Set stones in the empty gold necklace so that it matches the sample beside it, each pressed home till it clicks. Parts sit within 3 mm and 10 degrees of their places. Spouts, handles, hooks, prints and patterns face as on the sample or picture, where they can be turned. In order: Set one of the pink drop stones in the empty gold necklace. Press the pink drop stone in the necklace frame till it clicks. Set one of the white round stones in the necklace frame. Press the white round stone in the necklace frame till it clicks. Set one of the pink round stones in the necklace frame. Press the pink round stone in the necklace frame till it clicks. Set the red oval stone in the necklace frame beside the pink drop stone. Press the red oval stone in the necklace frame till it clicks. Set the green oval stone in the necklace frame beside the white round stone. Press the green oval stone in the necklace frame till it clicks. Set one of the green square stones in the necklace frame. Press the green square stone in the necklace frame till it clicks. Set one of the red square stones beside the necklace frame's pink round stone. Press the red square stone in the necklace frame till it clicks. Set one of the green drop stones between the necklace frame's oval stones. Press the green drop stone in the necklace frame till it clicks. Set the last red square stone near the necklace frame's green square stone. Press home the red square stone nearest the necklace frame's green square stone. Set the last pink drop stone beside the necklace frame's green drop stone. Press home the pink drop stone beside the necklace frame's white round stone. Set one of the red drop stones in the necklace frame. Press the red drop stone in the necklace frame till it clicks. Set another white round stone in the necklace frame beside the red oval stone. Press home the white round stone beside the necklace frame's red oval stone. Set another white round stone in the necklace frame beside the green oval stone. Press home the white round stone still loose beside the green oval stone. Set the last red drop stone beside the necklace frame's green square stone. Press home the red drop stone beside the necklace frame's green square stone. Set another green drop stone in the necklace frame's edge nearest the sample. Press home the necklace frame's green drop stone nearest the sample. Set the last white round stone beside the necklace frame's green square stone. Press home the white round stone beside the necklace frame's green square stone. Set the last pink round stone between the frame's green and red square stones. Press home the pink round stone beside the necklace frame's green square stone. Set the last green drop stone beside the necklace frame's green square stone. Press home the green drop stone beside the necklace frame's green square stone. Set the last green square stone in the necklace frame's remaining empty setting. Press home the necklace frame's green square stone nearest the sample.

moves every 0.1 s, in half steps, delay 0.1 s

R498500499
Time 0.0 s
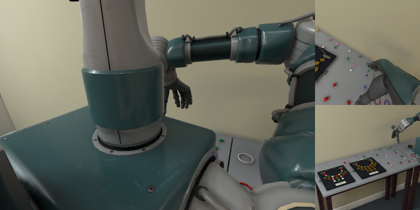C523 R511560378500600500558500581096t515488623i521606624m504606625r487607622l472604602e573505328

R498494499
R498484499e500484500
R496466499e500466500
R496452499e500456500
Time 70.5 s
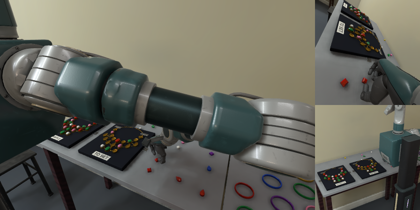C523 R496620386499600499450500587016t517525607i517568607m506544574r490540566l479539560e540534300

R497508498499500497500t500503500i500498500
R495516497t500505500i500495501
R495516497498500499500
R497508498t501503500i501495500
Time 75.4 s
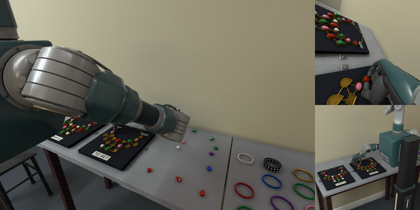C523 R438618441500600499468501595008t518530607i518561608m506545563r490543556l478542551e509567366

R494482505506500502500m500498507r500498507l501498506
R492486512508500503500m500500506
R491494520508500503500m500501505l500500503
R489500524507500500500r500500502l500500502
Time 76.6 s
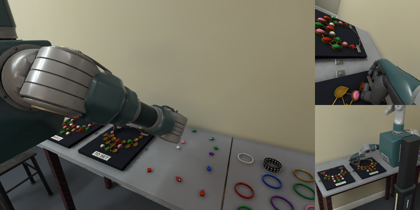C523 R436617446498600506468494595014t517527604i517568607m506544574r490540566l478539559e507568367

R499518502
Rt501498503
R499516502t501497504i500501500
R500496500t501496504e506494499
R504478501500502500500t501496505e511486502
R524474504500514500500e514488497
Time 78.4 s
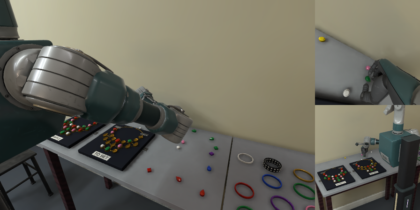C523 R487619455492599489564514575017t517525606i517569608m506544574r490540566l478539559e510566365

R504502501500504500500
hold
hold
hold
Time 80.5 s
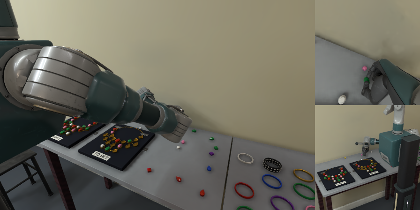C523 R489618455491599490568514572003t518532607i519558608m507544570r490540563l479539556e511566365

R450476449500438500500m500500497r500500497l500500498
R445482446500432500500e539486461
R443486445500430500500m500500497r500501497l500501498
R443490445499430502500
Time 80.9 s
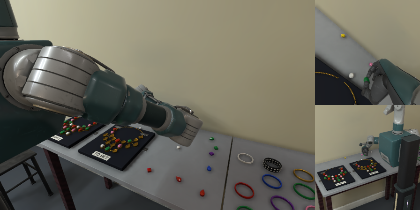C523 R480613445496599487535514593003t518532607i519558608m507544567r490540559l479540554e518564358

R443494445499430502500
R443496445499430502500m500501498r500501498l500501499
R443498445498430499500
R442500443498430499500
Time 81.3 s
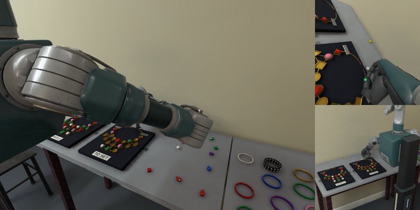C523 R469612434503599486487514598004t518532607i519558608m507544564r490541557l478541552e523561352

R443500445500430500500r499501499l500501499
R443500445499430502500e512482501
R444500443499430502500
R443500445498430499500
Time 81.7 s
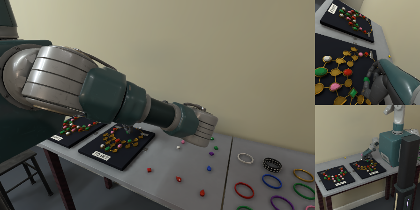C523 R458612423509599488442515580004t518532607i519558608m507545563r490542556l478542551e526559351

R444500443498430499500
R448504448500436500500
R455510452499446502500
R465514466499460502500
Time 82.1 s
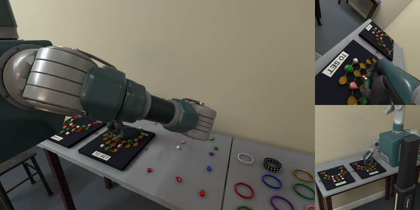C523 R448612412514599493411515544004t518532607i519558608m507545563r490542556l478542551e525557354

R477514477498472499500
R488510489500486500500
hold
R498500499500500500500
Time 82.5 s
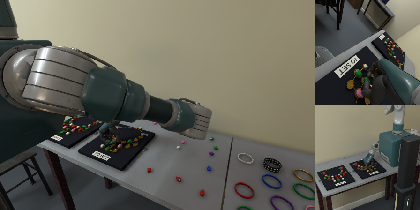C523 R443615407515599496404515523004t518532607i519558608m507545563r490542556l478542551e523558356

hold
hold
R497504501499504502500
R500510500499506502500
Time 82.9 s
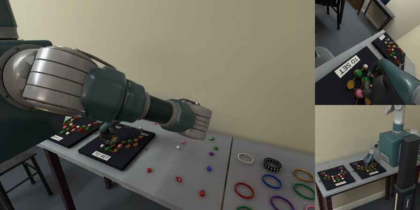C523 R443615407514599496404515523004t518532607i519558608m507545563r490542556l478542551e523558356

R500514500
R498512499500502500500
hold
R498502499
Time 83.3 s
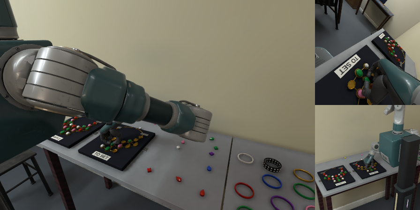C523 R443617407513599495405514526004t518532607i519558608m507545563r490542556l478542551e523559355

hold
hold
Rt500502498i501497498
R498502499t500499500i500499500
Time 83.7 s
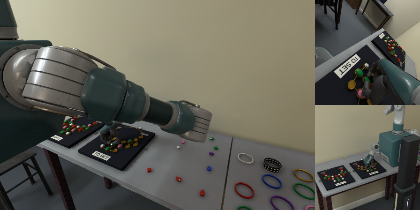C523 R443617407513599495405514526004t518533607i519558608m507545563r490542556l478542551e523559355

Ri500501500
Rt500498500i499502500
Rt500497500i500503500
Rt500496500i500503500
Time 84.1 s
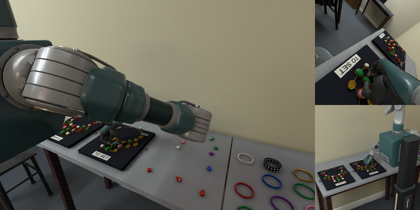C523 R443618407513599495405514526006t518531607i518560608m507545563r490542556l478542551e523560355

R498492499501500503500t499493500i499508499m500499505r500500503l500498503
R497484501503500507500t500496500m500498507r500499503l501497505
R492482502504500515500t500498500m500498507r500498507l500499503
R486486503505500521500m500500506r500499504l501499505
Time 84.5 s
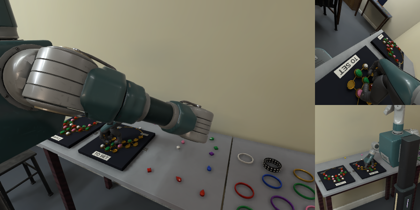C523 R443616407510599496404511526015t517525607i518568607m507543569r490542559l478540554e524559354

R479494505506500523500t500501500
R476500508507500522500m500501503r500500502l501499504
R481506506r500500502
R489510502501502506500r500500502
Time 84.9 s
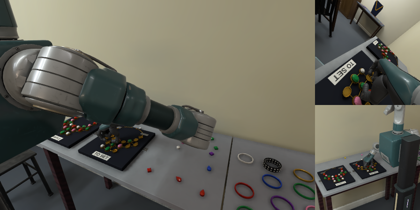C523 R439615408495600500404495526015t517526607i517568607m507543574r490541563l479539559e524561350

R496514499r500500502
R498516499500500500500
R499520497
R497522498t500499501
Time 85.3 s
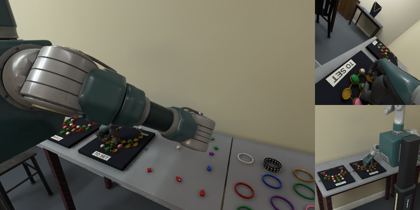C523 R438616409494600501404494527014t517527605i517568607m507544574r490541565l479539559e524563349

Rt500498502
R497518498
Rt500497504
Rt500497505
R497512498t500496506
R497494498t499495506
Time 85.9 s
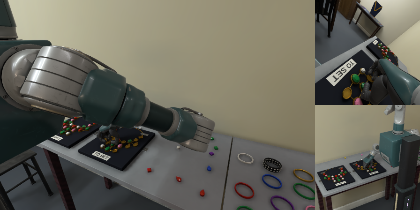C523 R438617409495600501404495527014t517527603i517568607m507544574r490541565l479539559e523563350

R502476494499498502500
R521474480499492502500t499495504
R546480461500486500500t500500499e535468463
R574492441499478497500t501502498
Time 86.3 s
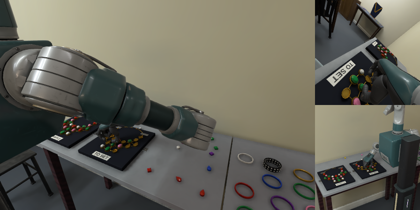C523 R440614407494600500403494525018t517523609i517568607m507544574r490541565l479539559e525561349

R593496428501472496500t501503497
R602500422499468497500
R603502420498466496500t500501499
R603512420498466496500
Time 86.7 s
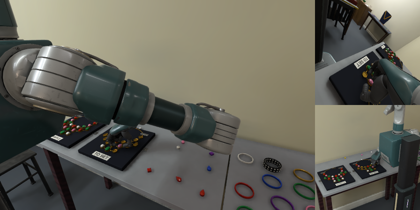C523 R457612394496600500400496507016t517525607i517568607m507544574r490541565l479539559e534553334

R600522420499468494500
R594528426499470494500
R580526436501474496500
R559522453499480497500e508476464
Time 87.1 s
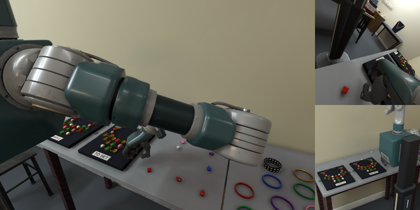C523 R478616378499600499401498485016t517525606i517568607m507544574r490541565l479539559e539546318

R537516470499488497500
R519508486499494497500
hold
hold
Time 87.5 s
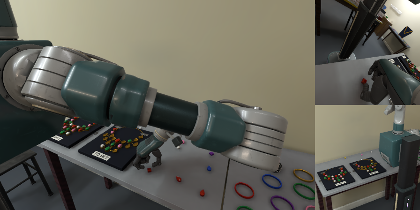C523 R487619371500600499403499475016t517525606i517568607m507544574r490541565l479539559e540543312

hold
R497512501500504500500t500505500i500495500
R499522502500506500500
R499520502500506500500i500495500
R497508501i500495500
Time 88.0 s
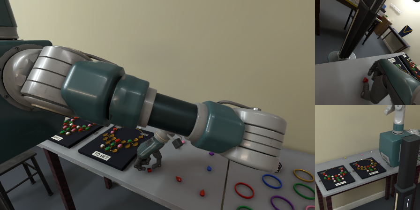C523 R488622371500600499403500477010t517529606i518565608m507544574r490541565l479539559e540544312

Rt500501500i500495500
Rt500502500i500495500
R498500499t500503500i500495500
Rt500504500i500495500
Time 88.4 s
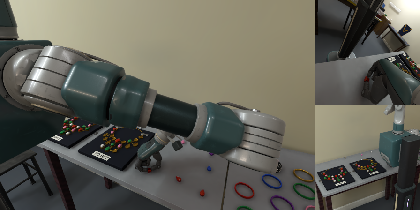C523 R488623371500600499402500478005t517531606i518559608m507544574r490541565l479539559e539544312

Rt501500500i500499500
Rt501502498i501497498m500500499
R498500499t501504497i501495496m500500497r500500497l500500498
R497486501t500506497i501494496l501500497
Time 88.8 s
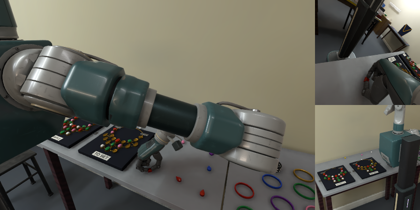C523 R488623371500600499402500478004t518532607i518558608m507544574r490541565l479539559e539544312

R496472502m500500497r500500497
R491462523500498500500m500500497r500500497l501501497
R485462548m500500497
R476468578500496500500m500500497r500500497l500500498
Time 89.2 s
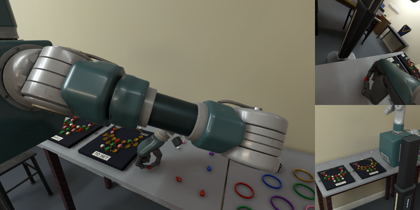C523 R487618373500600499402500478003t518533607i518558608m507544570r490541562l479539556e540543313

R470476598498494499500m500500497r500501497l500500498
R467482608498492499500
R467486608500494500500i501494497m500500497r500501497l500501498e475518609
R469490607502494501500
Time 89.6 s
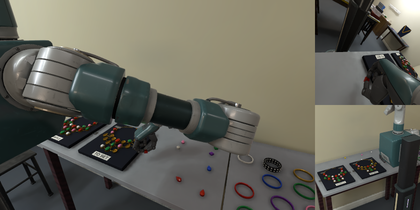C523 R482613391500600498403500474003t518533607i518558608m507544566r490541558l479540553e537548331

R468494604503494499500
R469500595501494498500m500501498r500501499l500501499
R474506581501496498500
R481512560500496500500
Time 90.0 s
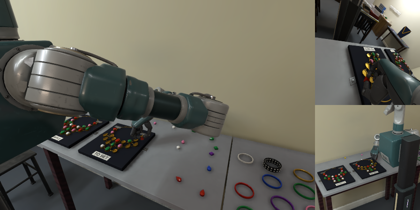C523 R477612413500600498405500470003t518533607i518558608m507544564r490542556l478541552e530551351

R487514540
R494508520
hold
hold
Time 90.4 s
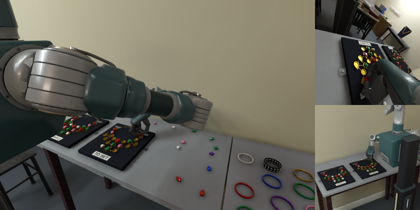C523 R474615422500600498405499468004t518533607i518558608m507545563r490542556l478541551e524553360

R497500498
hold
hold
R497506498501500498500
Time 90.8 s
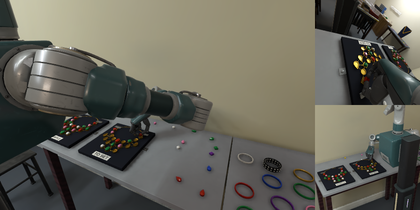C523 R474615422500600498405499468004t518533607i518558608m507545563r490542556l478541551e524553360

R499512497503500499500
R499514497
R498512499
hold
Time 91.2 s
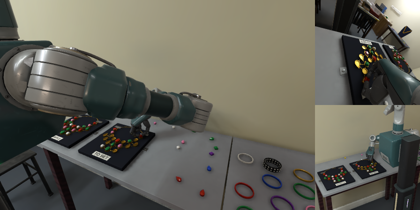C523 R474617422500600499405500469004t518533607i518558608m507545563r490542556l478541551e524553360

R498502499
hold
hold
Rt500504498i501495498
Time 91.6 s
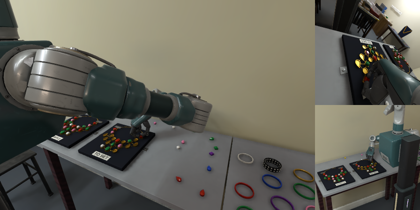C523 R474618422500600499405500468004t518533607i518558608m507545563r490542556l478541551e524554360

R498502499t500501499i500498499
Rt500499500i500501500
Rt500498500
Rt500497500i500502500
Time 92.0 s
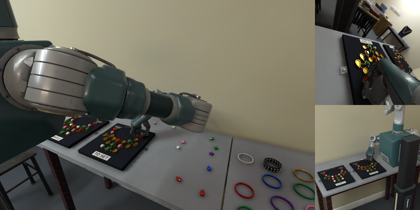C523 R474618422500600499405500468004t518532606i518559608m507545563r490542556l478541551e524554360

R496498499t500497500i499503500
R496492499t500495500i499507500m500500502r500499501l500499501
R496484499499500502500t500495500i499508500m500499506r500497503l500499504
R492482497499500504500m500498507r500498506l500499503
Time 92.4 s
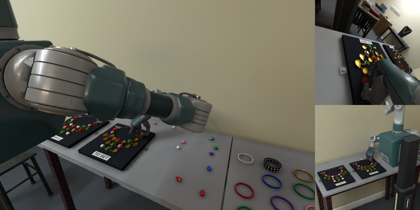C523 R474617422500600499405500468012t518527607i518564608m507545564r490542557l478541552e524554360

R486486493498500506500t500499500m499499507l501499506
R478492490497500508500m499500505r500500503l501499504e500500500
R473500489497500508500m500501504r500500502l501499504e496502502
R480506494r500500502
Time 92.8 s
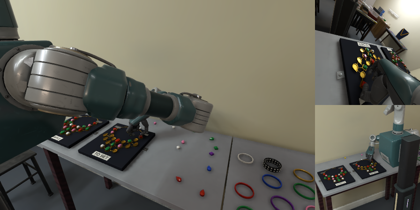C523 R471615421495600498405495468015t518525607i517568608m506543572r490540562l479539558e524554359

R491510496r500500502
R498514499r500500502
R498516499
R497520498r500500501
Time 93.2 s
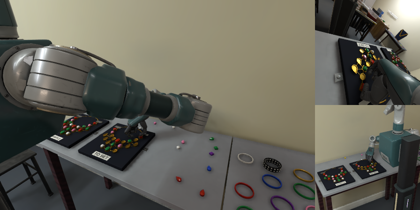C523 R470616420494600498405494469015t517526605i517568608m507544574r490540565l479539559e523554359

R497522498t500499502
hold
hold
hold
R495496497t499495505
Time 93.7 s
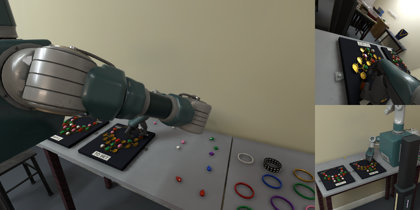C523 R470617420495600498405495469013t517528603i517568608m507544574r490540565l479539559e523555359

R498478496t499495506i500501500
R522474496498502499500t499495505
R552480494501506496500t500499500
R586490491503508492500t500501498
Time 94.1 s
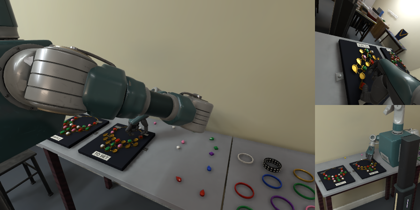C523 R473614420496600498405495469019t517523609i517569608m507544574r490540565l479539559e524554359

R607496488504510491500e533476462
R619498489503510488500e532472464
R620500490502512487500t500501499e527474468
R618510490502512487500e518482474
